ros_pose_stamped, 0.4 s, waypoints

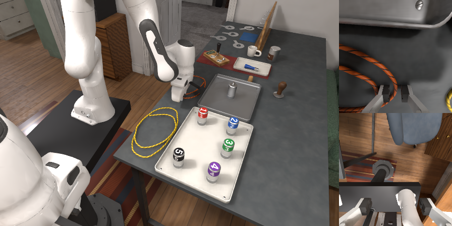R 409 -263 1088, 0 0 -100, 0 -100 0, 80. L 458 506 834, 0 0 -100, -11 -99 0, 18. Camera 644 -342 1528, -21 70 -68, 96 29 0
right_pose: {position: {x: 0.4087, y: -0.2634, z: 1.0882}, orientation: {x: 1.000, y: 0.000, z: 0.000, w: 0.000}}
right_gripper: {position: 0.0800}
left_pose: {position: {x: 0.4577, y: 0.5060, z: 0.8339}, orientation: {x: 0.998, y: -0.055, z: -0.002, w: 0.002}}
left_gripper: {position: 0.0184}

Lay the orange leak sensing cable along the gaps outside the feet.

right_pose: {position: {x: 0.4087, y: -0.2635, z: 1.0882}, orientation: {x: 1.000, y: 0.000, z: 0.000, w: 0.000}}
left_pose: {position: {x: 0.4576, y: 0.5059, z: 0.8341}, orientation: {x: 0.998, y: -0.055, z: -0.001, w: 0.001}}
left_gripper: {position: 0.0004}
